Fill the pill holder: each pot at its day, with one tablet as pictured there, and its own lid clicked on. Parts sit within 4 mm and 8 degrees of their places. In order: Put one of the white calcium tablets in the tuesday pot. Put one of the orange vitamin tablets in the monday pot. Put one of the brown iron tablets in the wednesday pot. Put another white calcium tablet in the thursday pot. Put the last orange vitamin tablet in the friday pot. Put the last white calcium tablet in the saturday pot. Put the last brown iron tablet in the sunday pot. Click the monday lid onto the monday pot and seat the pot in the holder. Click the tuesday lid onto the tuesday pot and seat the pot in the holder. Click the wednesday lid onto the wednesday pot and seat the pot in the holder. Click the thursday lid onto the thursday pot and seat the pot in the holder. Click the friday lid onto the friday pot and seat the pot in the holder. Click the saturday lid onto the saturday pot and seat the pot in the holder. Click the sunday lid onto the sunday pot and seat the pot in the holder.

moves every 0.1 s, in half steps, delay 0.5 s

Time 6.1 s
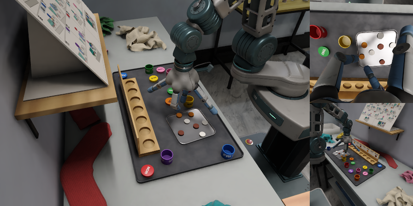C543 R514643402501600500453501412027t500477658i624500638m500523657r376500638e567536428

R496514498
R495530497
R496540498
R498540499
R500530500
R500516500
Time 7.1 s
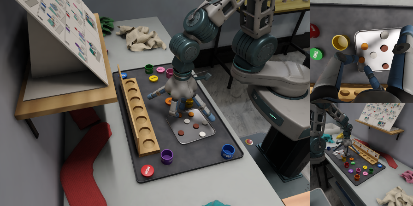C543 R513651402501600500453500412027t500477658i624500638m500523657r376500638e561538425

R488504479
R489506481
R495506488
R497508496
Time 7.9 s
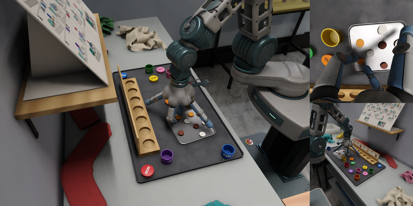C543 R511654397501600500453501412027t500476658i624500638m500523657r376500638e557539421

R500496500
R500498500t500505500m500496500
R500502500t500505500m500496500
R500504500t500505500m500496500
Rt500503500m500495500
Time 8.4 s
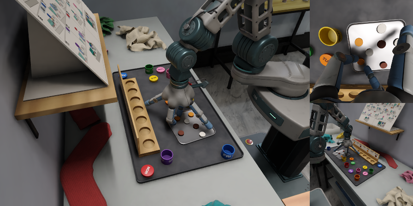C543 R511654396500600500453500412027t500477657i624500638m500523657r376500638e557540421

Rt500502499i499500501m500496498r501500501
Rt500505496i497500503m500491495r503500503
Rt500508495i493500506m500488493r507500506
Ri493500506m500489494r507500506
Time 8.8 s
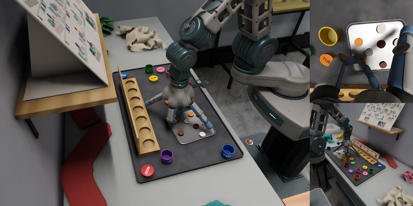C543 R511654396500600500453500412017t500483658i624500638m500519657r376500638e557540421

Rt500504498i493500506m500493497r507500506
R499496502t500502499i493500505m500497498r507500505
R499486502
R503470513i498500502r502500502
R509454531i497500502r503500502
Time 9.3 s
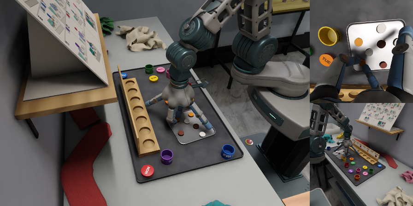C543 R511654396500600500453500412013t500484657i622500640m500517657r378500640e557540421

R520454559t500501499i497500502m500498499r503500502
R527464585t500501502i512500490m500500503r488500490
R530480602
R534492608t500501502m500500503
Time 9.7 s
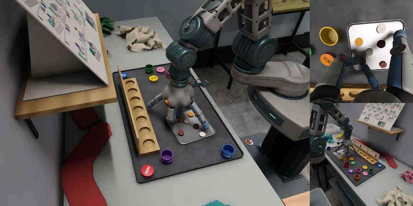C543 R511653397500600500453500412010t500486656i613500647m500515656r387500647e558539421

R534500608t500505500m500496500
R531504600t500505500m500495500
R520504563t500505500m500494500
Rt500504500m500495500
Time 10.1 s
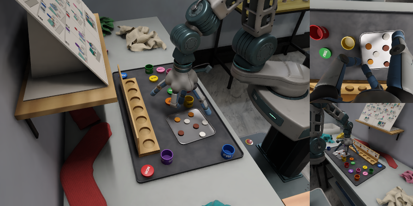C543 R514644408500600500453500412007t500487656i613500647m500513655r387500647e568536431

Rt500503499m500497499
R500500500500500500500t500506497i499500501m500493496r501500501
R497498492t500502498m500496497
R493494479t500492500m500506499
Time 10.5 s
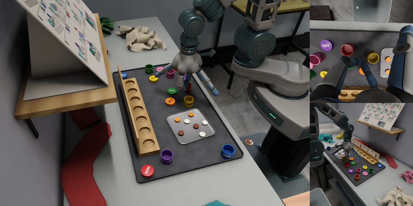C543 R521644431500600500453500412001t500491658i624500638m500511657r376500638e578535442

R485492450t500488499i500500499m500514500r500500499
R478494427t500484500i501500499m500516500r499500499
R474498409t500488500
R473500402
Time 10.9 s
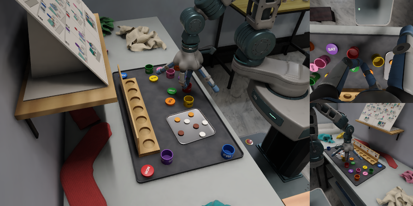C543 R522644433500600500453500412000t500493658i624500638m500509658r376500638e579535443

R474502403
R474504407
R479506425
R485506448
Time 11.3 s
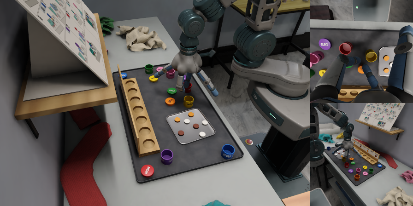C543 R519643424500600500453500412018t500482657i623500638m500519657r377500638e576535439

R492506471
R495506487
hold
hold
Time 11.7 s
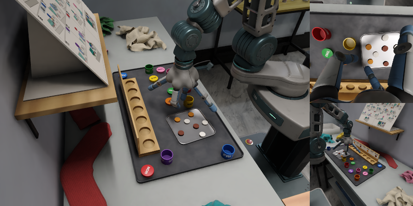C543 R514643404500600500453500412031t500475657i624500638m500525657r376500638e567536428

hold
R499514502
R501530503
R501540503
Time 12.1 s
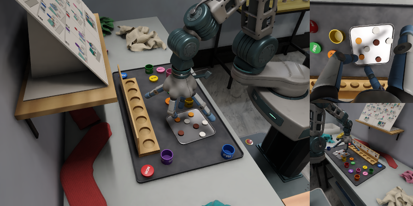C543 R511644396500600500453500412031t500475657i624500638m500525657r376500638e563537423

R500540500
R500528500
R500514500
hold
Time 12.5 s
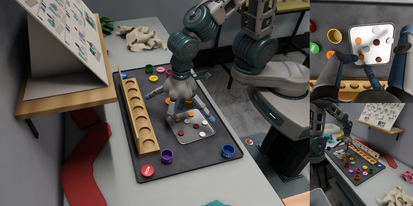C543 R511647396500600500453500412031t500475657i624500638m500525657r376500638e563537423

hold
R500500500
hold
hold
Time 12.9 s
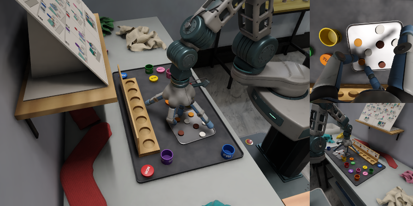C543 R511654396500600500453500412031t500475657i624500638m500525657r376500638e558539421

R500502500t500504500m500495500
hold
R500502500t500504500
R500502500t500505500m500495500
R500502500m500495500
Rt500504500m500495500
Rt500505500m500495500
